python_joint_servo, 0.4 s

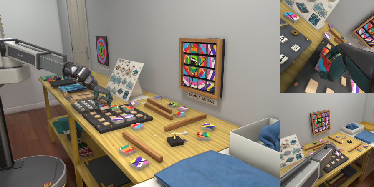R joints 43 77 170 37 -62 -72, 615 -389 861, 1 1 -100, 96 27 1, 46, tips 15 15 122, 24 75 123, 6 76 123, -8 28 64, -17 31 56. Torso joints 704. Base. Camera 530 -1751 1289, 21 94 -26, 97 -23 -4
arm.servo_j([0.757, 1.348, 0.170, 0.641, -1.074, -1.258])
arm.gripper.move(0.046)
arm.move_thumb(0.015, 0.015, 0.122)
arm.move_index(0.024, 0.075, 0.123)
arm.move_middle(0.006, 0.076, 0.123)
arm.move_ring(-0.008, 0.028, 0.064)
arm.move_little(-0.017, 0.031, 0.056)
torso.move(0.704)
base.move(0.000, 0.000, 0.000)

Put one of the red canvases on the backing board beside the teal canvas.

arm.servo_j([0.755, 1.326, 0.173, 0.647, -1.063, -1.265])
arm.gripper.move(0.031)
arm.move_thumb(0.016, 0.041, 0.116)
arm.move_index(0.023, 0.061, 0.121)
arm.move_middle(0.006, 0.062, 0.119)
arm.move_ring(-0.008, 0.029, 0.063)
arm.move_little(-0.017, 0.031, 0.057)
